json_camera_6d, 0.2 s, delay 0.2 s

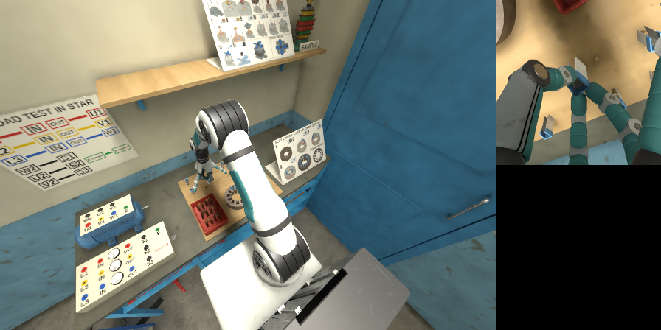R -229 76 950, -1 69 72, -65 -55 52, 17, tips 0 -16 147, 101 -33 138, 9 13 147, -9 14 146, -101 -33 139. Base. Camera 885, 0 -66 -75
{"arm": {"position": [-0.229, 0.076, 0.950], "rotation": [-0.759, 0.463, -0.458, -0.651, -0.552, 0.521], "gripper": 0.017, "thumb": [0.000, -0.016, 0.147], "index": [0.101, -0.033, 0.138], "middle": [0.009, 0.013, 0.147], "ring": [-0.009, 0.014, 0.146], "little": [-0.101, -0.033, 0.139]}, "base": [0.000, 0.000, 0.000]}

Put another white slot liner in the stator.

{"arm": {"position": [-0.134, 0.095, 0.930], "rotation": [-0.531, 0.536, -0.657, -0.847, -0.314, 0.429], "gripper": 0.001, "thumb": [0.000, -0.006, 0.141], "index": [0.091, -0.030, 0.145], "middle": [0.005, 0.005, 0.142], "ring": [-0.006, 0.007, 0.142], "little": [-0.093, -0.030, 0.144]}, "base": [0.000, 0.000, 0.000]}
